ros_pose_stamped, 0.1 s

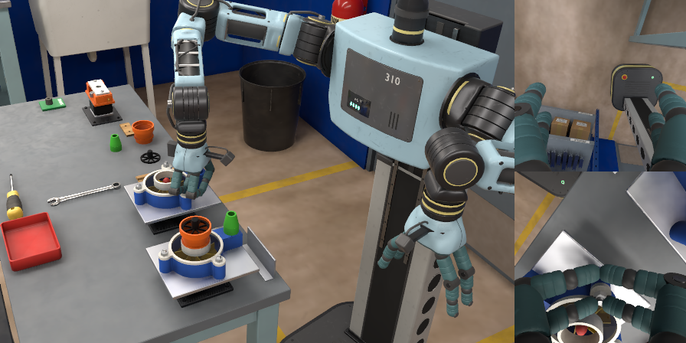R 449 -192 942, 0 -1 -100, 85 53 0, 0, tips 19 -7 108, 19 7 108, -19 10 109, -19 -10 108. L 372 334 1046, 0 0 -100, 0 -100 0, 112, tips 19 66 131, 19 -66 131, -19 -66 131, -19 66 131. Base. Camera 1029 686 1682, -55 -64 -54, -77 64 3
right_pose: {position: {x: 0.4494, y: -0.1922, z: 0.9425}, orientation: {x: 0.487, y: 0.873, z: -0.003, w: 0.002}}
right_gripper: {position: 0.0000}
right_thumb: {thumb_x: 0.0186, thumb_y: -0.0070, thumb_z: 0.1081}
right_index: {index_x: 0.0186, index_y: 0.0066, index_z: 0.1078}
right_middle: {middle_x: -0.0186, middle_y: 0.0095, middle_z: 0.1086}
right_ring: {ring_x: -0.0186, ring_y: -0.0100, ring_z: 0.1083}
left_pose: {position: {x: 0.3720, y: 0.3336, z: 1.0456}, orientation: {x: 1.000, y: 0.001, z: -0.001, w: 0.001}}
left_gripper: {position: 0.1117}
left_thumb: {thumb_x: 0.0186, thumb_y: 0.0661, thumb_z: 0.1310}
left_index: {index_x: 0.0186, index_y: -0.0661, index_z: 0.1310}
left_middle: {middle_x: -0.0186, middle_y: -0.0661, middle_z: 0.1310}
left_ring: {ring_x: -0.0186, ring_y: 0.0661, ring_z: 0.1310}
base: {forward: 0.0000, left: 0.0000, turn_left: 0.000}

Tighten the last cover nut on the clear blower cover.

right_pose: {position: {x: 0.4603, y: -0.1891, z: 0.9410}, orientation: {x: 0.730, y: 0.683, z: -0.004, w: 0.000}}
right_thumb: {thumb_x: 0.0186, thumb_y: -0.0062, thumb_z: 0.1078}
right_index: {index_x: 0.0186, index_y: 0.0055, index_z: 0.1070}
right_middle: {middle_x: -0.0186, middle_y: 0.0066, middle_z: 0.1075}
right_ring: {ring_x: -0.0186, ring_y: -0.0079, ring_z: 0.1073}
left_pose: {position: {x: 0.3718, y: 0.3336, z: 1.0455}, orientation: {x: 1.000, y: 0.001, z: -0.002, w: 0.001}}
base: {forward: 0.0001, left: -0.0001, turn_left: 0.000}
